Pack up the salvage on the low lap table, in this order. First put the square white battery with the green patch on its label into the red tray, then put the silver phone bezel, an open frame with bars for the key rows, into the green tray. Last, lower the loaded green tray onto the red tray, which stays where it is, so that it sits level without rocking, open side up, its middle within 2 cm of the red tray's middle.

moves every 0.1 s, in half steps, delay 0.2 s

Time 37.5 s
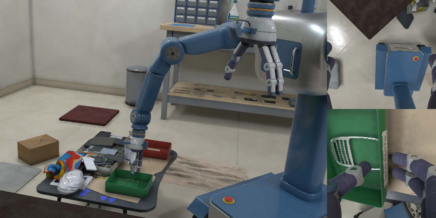C517 R481680600495596471519529594027t500477645i512522646m488522646e516548612 L554541457500600500446500584126t500575645i512426647m488426647e622454500

R506510501t500504499i500497499m500497499
Rt500499501i500501501m500501501
Ri500500501m500500501
hold
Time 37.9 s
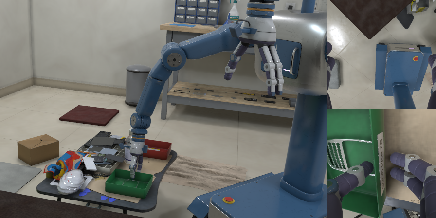C517 R481683600495596471519529594023t500480645i512520647m488520647e517552612 L554541457500600500446500584126t500575645i512426647m488426647e622454500

Rt500505500i500495500m500495500
Ri500494500m500494500
Rt500505500i500494500m500494500
Rt500505500i500494500m500494500
Rt500505500i500494500m500494500
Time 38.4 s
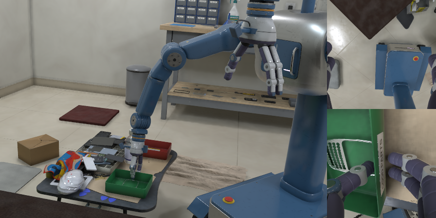C517 R481683600494596471519529594015t500484645i512516647m488516647e517552612 L554541457500600500446500584126t500575645i512426647m488426647e622454500

Rt500505500i500494500m500494500
Rt500505500i500494500m500494500
Rt500505500i500494500m500494500
Rt500502499i500498499m500498499
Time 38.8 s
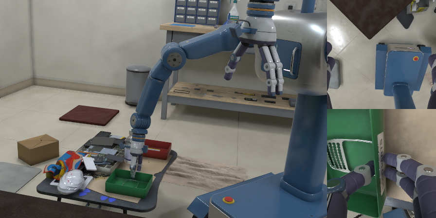C517 R481683600494596471519529594003t500489646i512509647m488510647e517552612 L554541457500600500446500584126t500575645i512426647m488426647e622454500

Rt500506497i500495497m500495497
Rt500511494i500491495m500492495
Rt500512494m500491496
Rt500512494i500490496m500491496
R506494499
R506484499e508510493 L503488503e469510481
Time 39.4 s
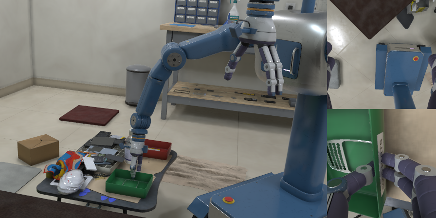C517 R481683600495596471519529594000t500491645i512507646m488507646e517552612 L554541457500600500446500584126t500575645i512426647m488426647e622454500

R506468501i500491496e508494493 L503472503e469494481
R505454503e508480493 L504456501e470482479
R506448501e505474495 L504450501e470478479
R506452501e508478493 L503456503e469480481
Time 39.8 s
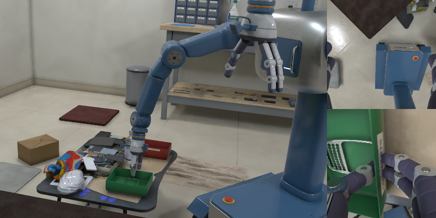C517 R481680600495596471519529594000t500491645i512507646m488507646e517549612 L554538457500600500446500584126t500575645i512426647m488426647e622451500

R506462501e510490492 L502466502e466484478
R506478501 L502482502
hold
L504498501
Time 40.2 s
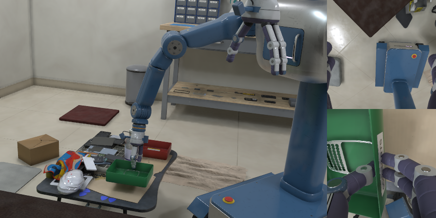C517 R481671600494596472519529594000t500491645i512507646m488507646e517539612 L554529457500600500446500584126t500575645i512426647m488426647e622442500

hold
hold
R511472506
R520454513500506500500
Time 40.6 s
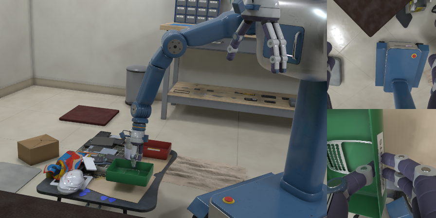C517 R481670600495596472519529594000t500491645i512507646m488507646e517539612 L554528457500600500446500584126t500575645i512426647m488426647e622441500

R543456528500516500500
R572470547502526498500
R588484558502532498500
R593494561502534498500
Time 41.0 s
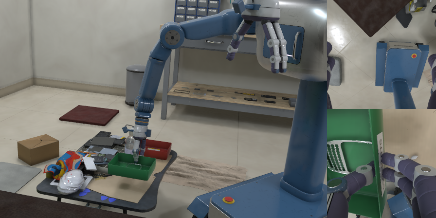C517 R485664603493596472525529593000t500491645i512507646m488507646e515530615 L554528457500600500446500584126t500575645i512426647m488426647e622441500

R593498561502534498500
R591498561502534498500
R591498563502534500500
R591498563500534500500
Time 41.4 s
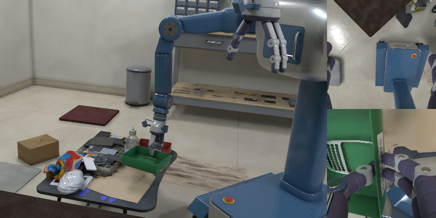C517 R503662616488596477547526584000t500491645i512507646m488507646e514525627 L554528457500600500446500584126t500575645i512426647m488426647e622441500

R584498564500534500500
R573498567500534500500
R559500575500534500500
R541502583500534502500
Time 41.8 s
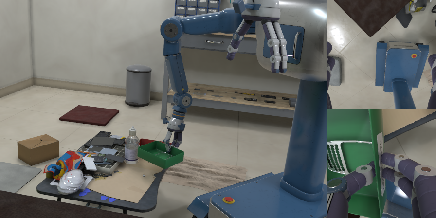C517 R524663631482597482570526567000t500491645i512507646m488507646e519528642 L554528457500600500446500584126t500575645i512426647m488426647e622441500

R517502590500534502500
R495504595500534502500
R474504599500530502500
R460504598499526504500
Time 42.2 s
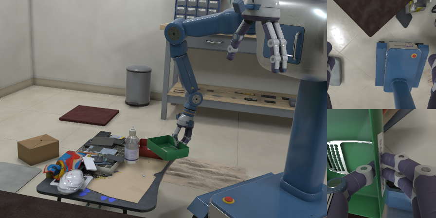C517 R530663648477596486583527549000t500491645i512507646m488507646e523530651 L554528457500600500446500584126t500575645i512426647m488426647e622441500

R454506590497524503500
R455508584498522502500
R463520564500516502500
R474532543502512502500
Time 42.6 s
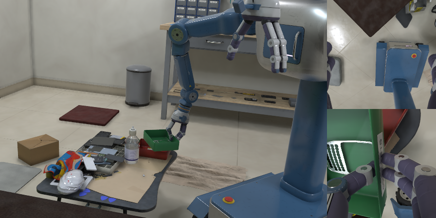C517 R523665668473596490591529530000t500491645i512507646m488507646e527531658 L554528457500600500446500584126t500575645i512426647m488426647e622441500

R487534522
R496528507
R502514500500502502500
hold
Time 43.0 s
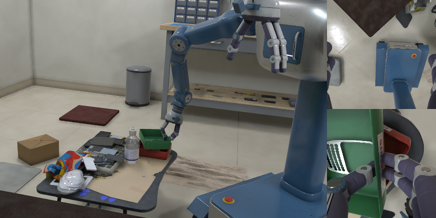C517 R517671679472596492593529522000t500491645i512507646m488507646e528541653 L554528457500600500446500584126t500575645i512426647m488426647e622441500

Rt500512494m500493497
hold
Rt500509496i500494498m500494498
Rt500503499i500498499m500498499
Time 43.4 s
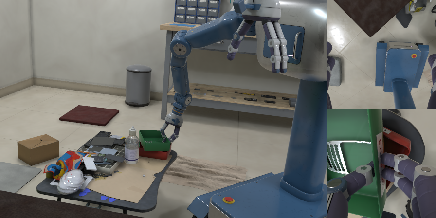C517 R517672679471595492593530521000t500491645i512506646m488507646e528544651 L554528457500600500446500584126t500575645i512426647m488426647e622441500

Rt500499500i500501500m500501500
Rt500497500i500503500m500503500
R502502500t500496500i500505500m500505500
Rt500491499i500511500m500511500
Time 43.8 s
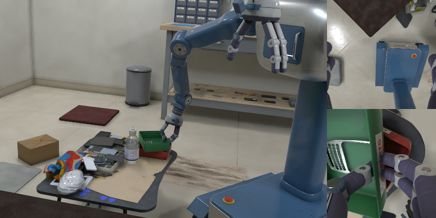C517 R516672679471595492593530521001t500489646i512507646m488507646e528544651 L554528457500600500446500584126t500575645i512426647m488426647e622441500

Rt500493500m500509501
Rt500496500i500506501
R502496498
R502484500
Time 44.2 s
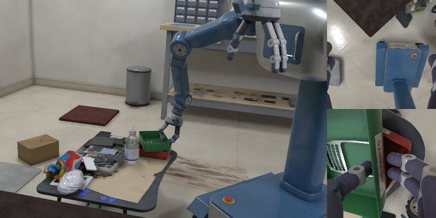C517 R517673679471595492593530522019t500481645i512517646m488517647e528544651 L554528457500600500446500584126t500575645i512426647m488426647e622441500

R502470500
R502456500
R502446502500500500500
R502446502
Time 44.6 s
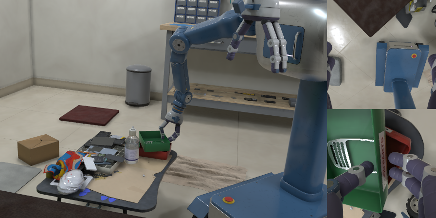C517 R517667679471595493593530522020t500481645i512518647m488518647e528536657 L554528457500600500446500584126t500575645i512426647m488426647e622441500

R502456498
R502474498
R502488498
hold
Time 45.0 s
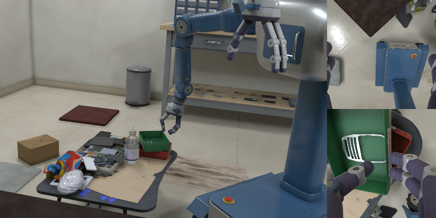C517 R517658679471595493593530521020t500481645i512518647m488518647e533524668 L554528457500600500446500584126t500575645i512426647m488426647e622441500

hold
hold
R502488502e484496480 L503488503e468512479
R502474502e484480480 L503474503e468496479
R500458500e490462490 L503458503e467484481
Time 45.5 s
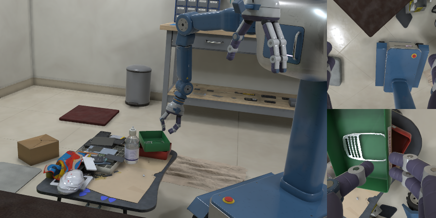C517 R517658679471595493593530522020t500481645i512518647m488518647e536523671 L554528457500600500446500584126t500575645i512426647m488426647e622441500

R500446500e507448508 L504448501e469480481
R502446500e508448510 L504448501e470480479
R502452500e495456497 L503454503e468482479
R502456500e487460487 L502458502e468482479
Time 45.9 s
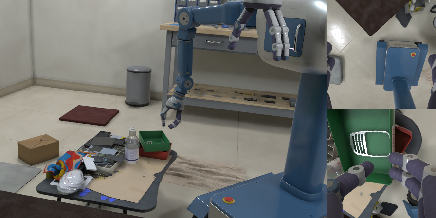C517 R517650679471595493593530521020t500481645i512518647m488518647e538514674 L554520457500600500446500584126t500575645i512426647m488426647e623434501

R502458500e482464482 L502460502e466484478
R502462500e467470466 L503464503e466484478
R502474502e452486448 L503478503e464490476
Re462500459
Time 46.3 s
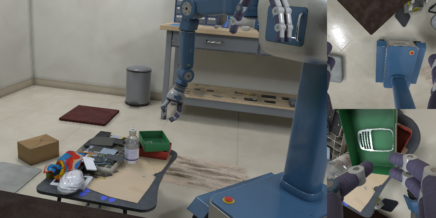C517 R517640679471595493593530521020t500481645i512518647m488518647e538503674 L554510457500600500446500584126t500575645i512426647m488426647e623423501

L502500500
R502500500
R502498500
hold
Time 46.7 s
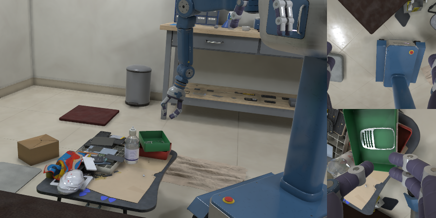C517 R517638679471595492593530522020t500481645i512518647m488518647e535503670 L554509457500600500446500584126t500575645i512426647m488426647e622421500

hold
hold
hold
hold
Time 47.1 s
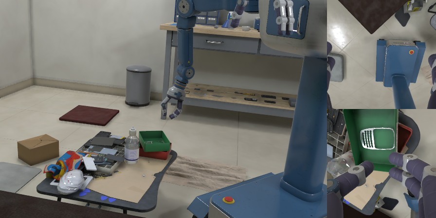C517 R517638679471595492593530521020t500481645i512518647m488518647e535503670 L554509457500600500446500584126t500575645i512426647m488426647e622421500

hold
hold
hold
hold
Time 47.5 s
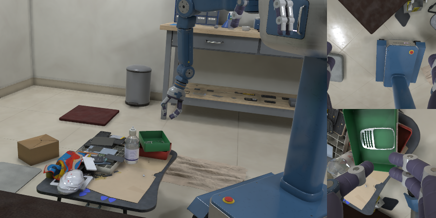C517 R517638679471595492593530521020t500481645i512518647m488518647e535503671 L554509457500600500446500584126t500575645i512426647m488426647e622421500

hold
hold
hold
hold
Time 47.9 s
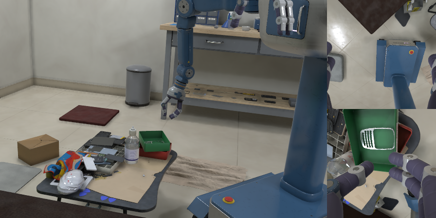C517 R517638679471595492593530521020t500481645i512518647m488518647e535503671 L554509457500600500446500584126t500575645i512426647m488426647e622421500

done
